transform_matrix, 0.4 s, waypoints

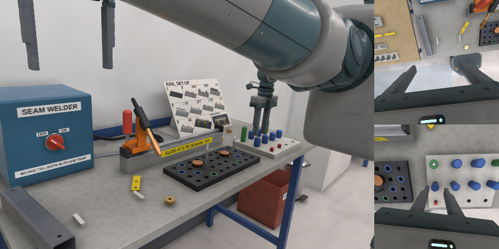R 466 -331 90, 0 0 -100, -18 -98 0, 44. L 419 509 399, 0 0 -100, 0 -100 0, 128. Base. Camera -98 726 444, 67 -69 -28, -71 -71 6
right matrix: 0.984 -0.176 0.004 0.466 -0.176 -0.984 -0.002 -0.331 0.004 0.001 -1.000 0.090; gripper: 0.044
left matrix: 1.000 0.001 -0.002 0.419 0.001 -1.000 -0.001 0.509 -0.002 0.001 -1.000 0.399; gripper: 0.128
base: 0.000 0.000 0.000

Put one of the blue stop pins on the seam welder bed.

right matrix: 0.983 -0.183 0.000 0.466 -0.183 -0.983 0.004 -0.326 -0.001 -0.004 -1.000 0.038; gripper: 0.045
left matrix: 1.000 0.001 -0.002 0.419 0.001 -1.000 0.000 0.509 -0.002 0.000 -1.000 0.399
